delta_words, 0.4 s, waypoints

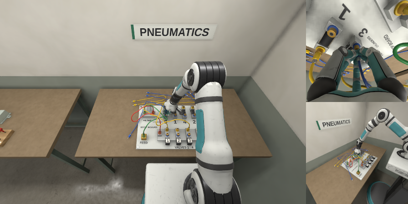R 113 844 590, -22 97 6, -96 -23 17, 8, tips 0 -7 143, 9 -2 145, 10 10 145, -10 10 144, -9 -2 145. Base. Camera 933, 0 77 64, 100 0 0

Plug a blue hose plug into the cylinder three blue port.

R left 1 down 20 near 1 tipaway 0 open 30t500528474i457513450m472465453r527466454l544512449
